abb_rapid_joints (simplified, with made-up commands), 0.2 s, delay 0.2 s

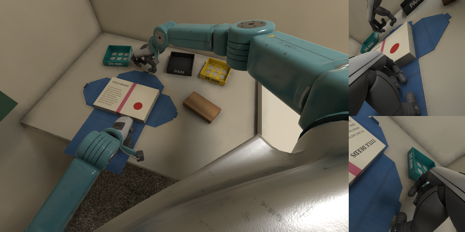R joints 75 25 -87 47 89 -34 -15, 664 -189 14, 2 2 -100, 84 53 2, 23, tips 17 21 106, 17 73 107, 7 44 74. L joints 26 14 -56 110 3 -74 33, 405 -12 -3, 4 -2 -100, -87 49 -5, 11, tips 17 -28 106, 18 -66 108, 6 -43 74. Torso joints 308. Base. Head -29 60. Camera 125 -33 546, 44 -25 -87, -49 -87 0
T_ROB_R: MoveAbsJ [74.8,24.7,-87.1,47.1,89.2,-34.1,-14.9], v10, fine, tool0;
T_ROB_R: g_MoveTo 22.9;
T_ROB_R: Set_thumb [16.9,20.7,106.4];
T_ROB_R: Set_index [17.0,73.2,107.4];
T_ROB_R: Set_middle [6.5,43.9,74.4];
T_ROB_L: MoveAbsJ [25.6,14.2,-56.3,110.1,3.2,-73.6,32.6], v10, fine, tool0;
T_ROB_L: g_MoveTo 11.0;
T_ROB_L: Set_thumb [17.3,-28.5,105.8];
T_ROB_L: Set_index [17.5,-65.6,107.9];
T_ROB_L: Set_middle [6.2,-43.3,74.1];
Set_torso [307.8];
Set_base [0.0,0.0,0.0];
Set_head [-29.4,60.0];

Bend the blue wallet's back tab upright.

T_ROB_R: MoveAbsJ [71.4,19.9,-78.7,35.2,99.9,-38.3,-41.1], v300, fine, tool0;
T_ROB_R: g_MoveTo 22.8;
T_ROB_R: Set_thumb [16.8,20.4,106.4];
T_ROB_R: Set_index [17.0,73.2,107.3];
T_ROB_R: Set_middle [6.6,44.0,74.4];
T_ROB_L: MoveAbsJ [25.4,14.2,-56.5,109.4,3.0,-72.9,32.6], v20, fine, tool0;
T_ROB_L: g_MoveTo 10.3;
T_ROB_L: Set_thumb [19.3,-28.6,107.1];
T_ROB_L: Set_index [17.5,-65.6,106.9];
T_ROB_L: Set_middle [6.2,-43.3,73.3];
Set_base [0.1,0.1,0.0];
